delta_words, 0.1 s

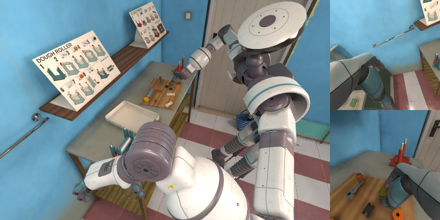R 69 964 1472, -49 86 11, 22 0 98, 18, tips 22 31 153, 22 86 154, 9 54 93. L -137 501 223, 0 100 0, 100 0 -1, 119, tips 21 14 152, 30 -130 154, 6 -130 154. Base. Camera 1796, 0 67 75, 100 0 0

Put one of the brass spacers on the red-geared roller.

R left 2 down 4 tipaway 0 close 5t500503500i500498500m500500500 L right 0 tipaway 0 B500500500
